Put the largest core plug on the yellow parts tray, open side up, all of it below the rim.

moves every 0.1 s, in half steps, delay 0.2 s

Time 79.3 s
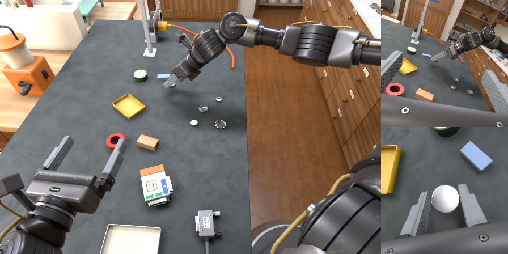C550 R475641422433573511541525588038e583598403 L450593326523500597596485477110e476621220

R502466500465502523500 L512504575511510502500
R502466498465502523500 L514504575511510502495
R500466498465502523500 L514504575513512502500
R502466498464502525500 L512506575513512502495
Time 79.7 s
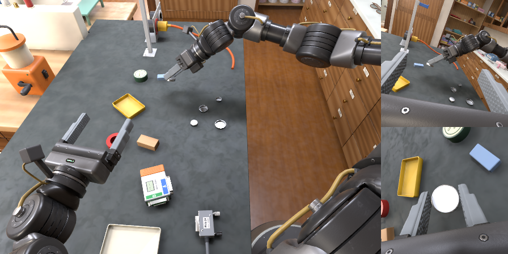C550 R475634422422563495536551578039e587600406 L452594341531493595594488469095e470623232

R502468498464502525500 L512506575513510502500e484518578
R502466498465502523500 L512504575511510502494e486514580
R499466496465502523500 L514506577510510500500
R499466494465502523500 L514504575511510502495
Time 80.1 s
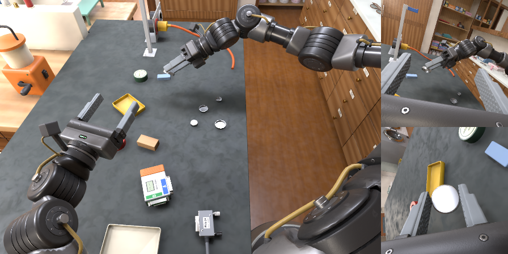C550 R475628421413546483527574562038e590604407 L455596356538485591591492460084e467626247

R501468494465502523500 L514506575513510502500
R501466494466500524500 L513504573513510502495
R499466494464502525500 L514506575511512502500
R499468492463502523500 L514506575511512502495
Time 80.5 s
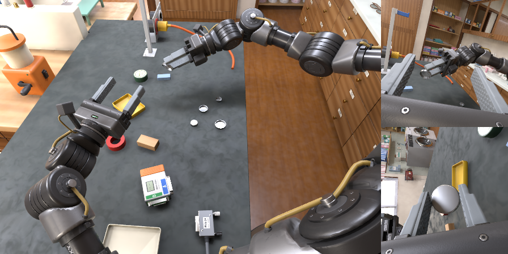C550 R475621421407527476515589542038e592608405 L457597371545479587588497453074e465626263

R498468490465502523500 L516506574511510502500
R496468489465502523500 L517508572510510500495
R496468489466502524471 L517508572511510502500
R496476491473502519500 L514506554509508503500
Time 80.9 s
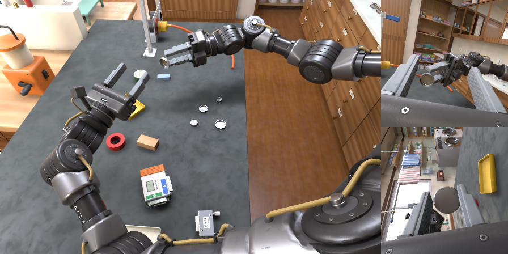C550 R475615419404506473500598519029e592614402 L461598386552473581584502446064e463623279

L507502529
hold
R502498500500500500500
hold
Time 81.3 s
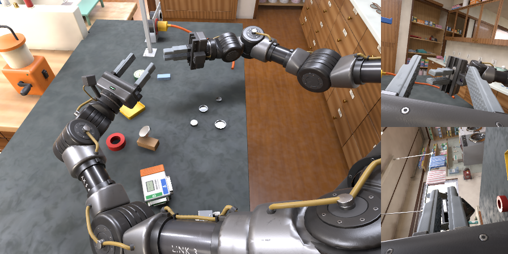C550 R474611418404491474490599504000e591616399 L463599395556469577581505442063e463620287

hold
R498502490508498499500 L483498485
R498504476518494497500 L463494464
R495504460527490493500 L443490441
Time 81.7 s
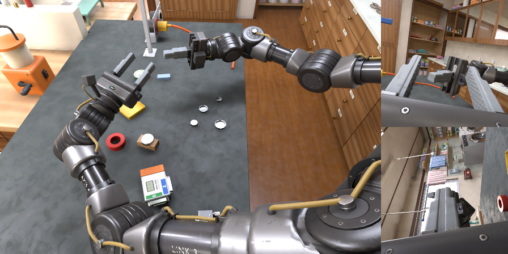C550 R474611418404492474490599504000e591616399 L463599395556469577582505442063e462619286

R495504452533490492510 L433490431
R495506448537488491506 L428488430
R495510448537488491506 L433488435
R495508450537488491500 L448490448
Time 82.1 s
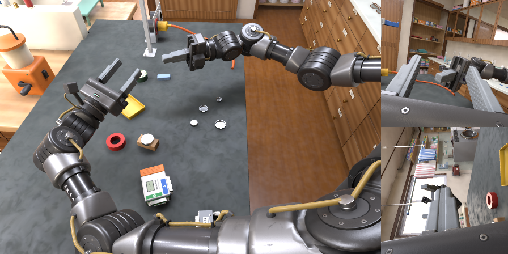C550 R473612410405502467494597523009e591615400 L451597383556470577582505443063e457613278

R495508448537486493506 L460494460
R495508448539486493500 L480496477
R495510448537488491506 L492498491
R495510448537488491500
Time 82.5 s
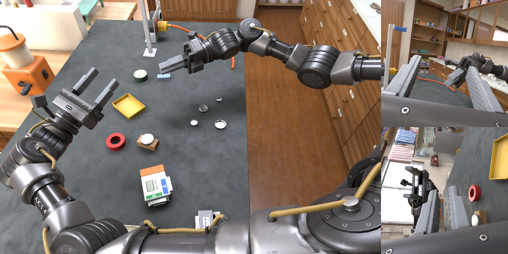C550 R471613400409516461496588547015e589612401 L441596374556469577582505443063e454606274

R493510448537488491507
R492512447539486491500
R493514448539488491506
R495514448539488491500
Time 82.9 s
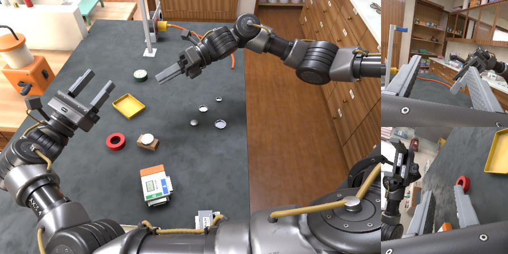C550 R470616389414532461496574568028e586609400 L440595373556470577582505442063e453606274

R495516448537488491506
R493516448537486491500
R491520449537486491507
R491520451539488491500
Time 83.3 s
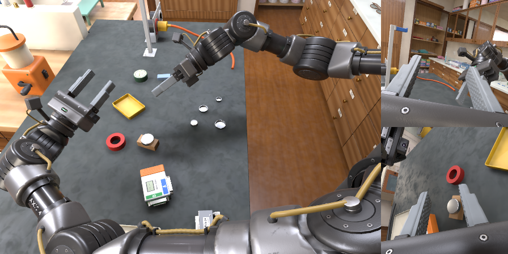C550 R469619379420547464494554584040e582604398 L440595373556469577582505442063e453606274

R491524453539488491506e469478473
R492526455537488491500
R491530459537488491505
R490532465537488491500
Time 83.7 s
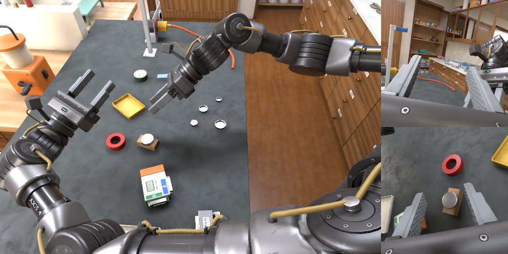C550 R466623369426561471488530595053e576599394 L440596373556469577582505442063e453606274

R488536470535488492500
R490534479530490495500
R492528489524494496500
R495516497514496498500
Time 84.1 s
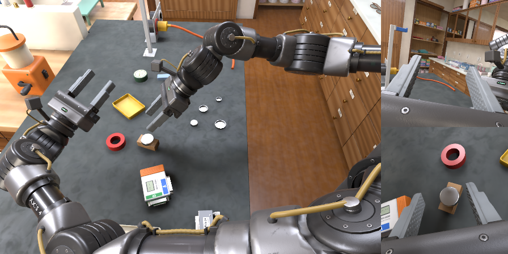C550 R464630363432571482481508598058e570594388 L440595373556469577582505442063e453606274

hold
hold
hold
hold
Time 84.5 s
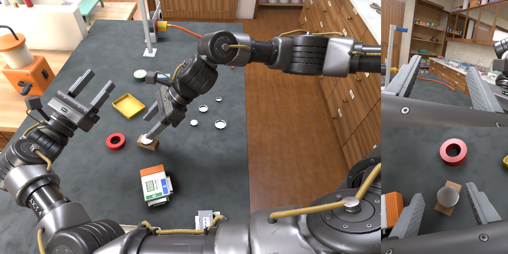C550 R463633362433573486479500598058e569593386 L440596373556469577582505442063e453606274

R494516499
R487530496
R485542495
R489538498
R493534497
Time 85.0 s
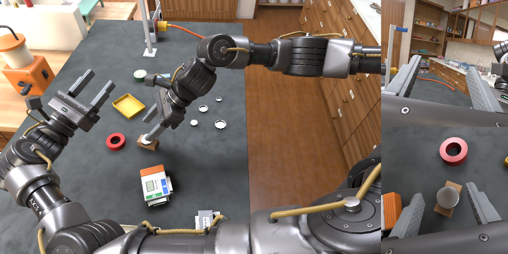C550 R461637361433573486479500598058e568595384 L440596373556469577582505442063e453606274

R498526498
R500518500
R500510502500500500460
R500504500500500500460
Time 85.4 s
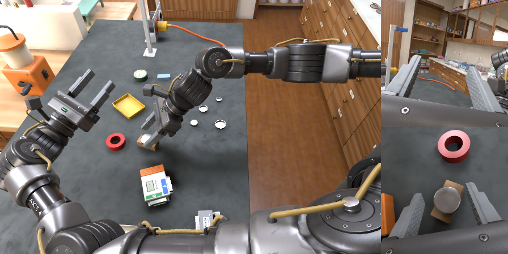C550 R460643361433573486479500598058e568597382 L440596373556469577582505442063e453606274

R500502500500500500460
R502502500500500500460
R502502500500500500490
R502502500500500500490
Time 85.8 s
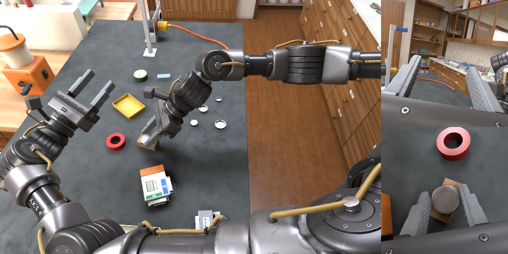C550 R460644361433573486479500598039e568597382 L440596373556469577582505442063e453606274

R500502500500500500490
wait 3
R501480504496502501500 L504498501502500500500
R501458506491504504500 L509498503506500501500
R502444510481506508500 L514496501508502501500
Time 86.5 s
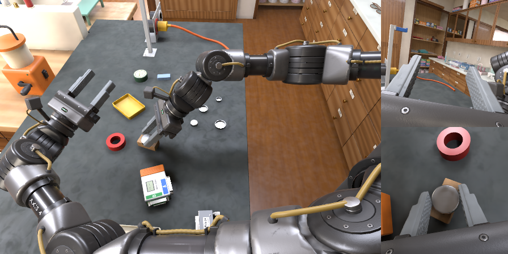C550 R460644361433573485479501598039e568597382 L440595373556469577582505442063e454607274

R504444513472506511500 L516494501510502500500
R508446521466508514500 L519494503512502500500
R507446525464510517500 L521494504514500501500
R507448527462510517500e533536526 L523494504514502501500
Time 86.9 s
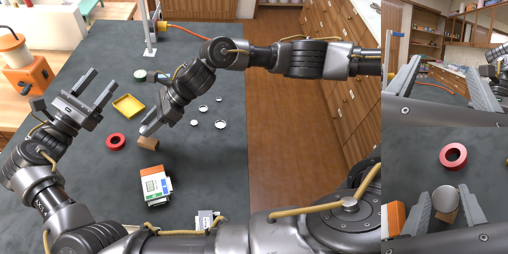C550 R461632364427565477483516597039e572598388 L443595374557464574581509442063e455610274

R508448531462510515500e530534521 L523492502516502501500
R508452531462508515500 L523492504516502501500
R508452533464508517500 L525494506516502501500
R508454535464510517500 L523494506516502501500
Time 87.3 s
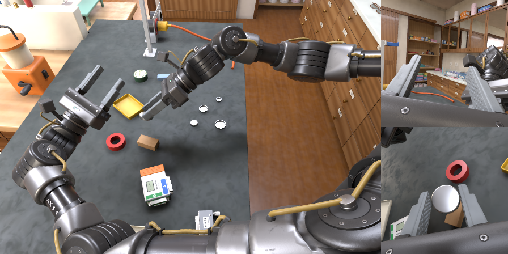C550 R462622369419549467487539591039e578605393 L448593374558457569580516443063e457613276

R511454537464510515500 L526494508516502501500
R509454539462510515500 L524492510516502501500
R509454537462510517500 L524492510518502501497
R509456539464510517500 L521494513518502501500
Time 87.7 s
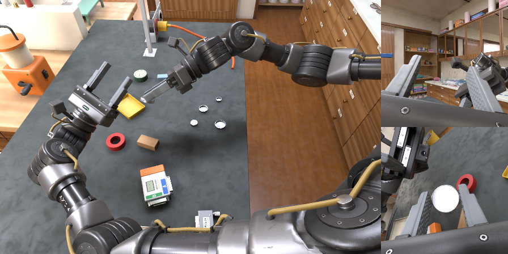C550 R464613377413532463487559580039e583610396 L452592376559450563579523444063e459617279

R509458539464510515500 L521496513516502501500
R507456539464510515500 L521494514516502501500
R507458537464510517500 L519496513514502501500
R507456537464510517500 L517496513514500501500
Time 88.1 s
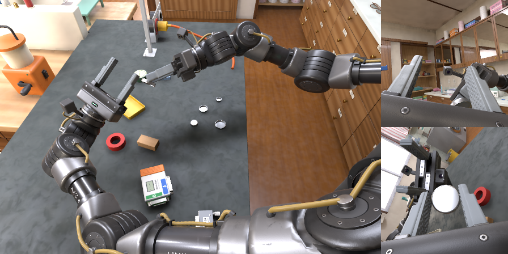C550 R466605384408513464485575564039e587616396 L457591378560443556579530446060e461618283

R507458537462510517500 L515496514512500500500
R506456533464508515500 L512498512512502500500
R503456528466508514500 L510498510510502500500e505502515
R499460514472508511500 L508498511508500501500e504502511
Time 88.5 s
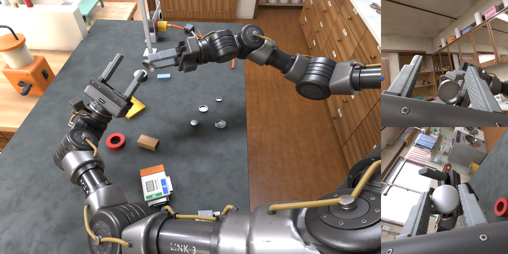C550 R467596392405494469480587545039e588620393 L460590381561438550578535448060e463619288

R494470503477506510500 L508498509506500501500e506502511
R496480499489504506500
L502500502502500500500
hold
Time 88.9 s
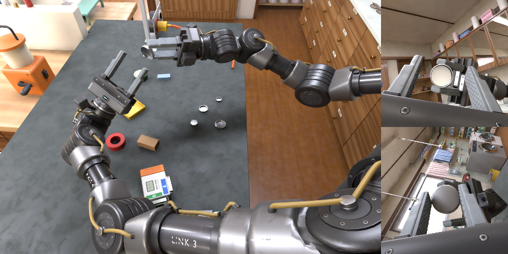C550 R466590394405483475475592532039e587623389 L461590382561436547578538450060e463619290

hold
hold
L510498512
L519496525
L524496532
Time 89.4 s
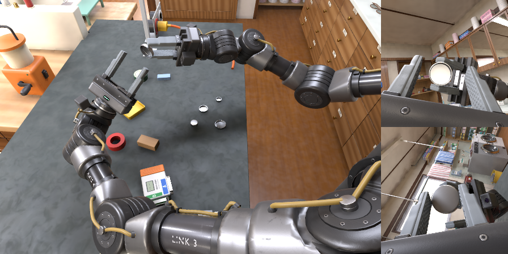C550 R467590394405483475475592532039e587623389 L461590383561436547578538450060e464619291

L521496529
L516496523
L513496518
L508496513
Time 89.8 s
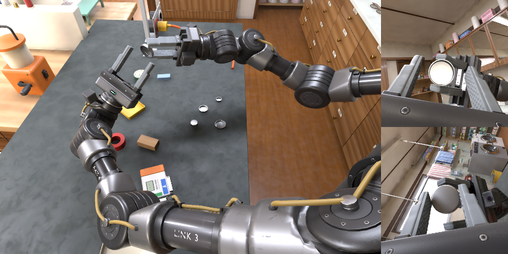C550 R467590394405483475475592532039e587623389 L465590388561436547578538450060e465619295

L505498507500500500460
L503500504500500500460
L503500504500500500460
L502500502500500500460
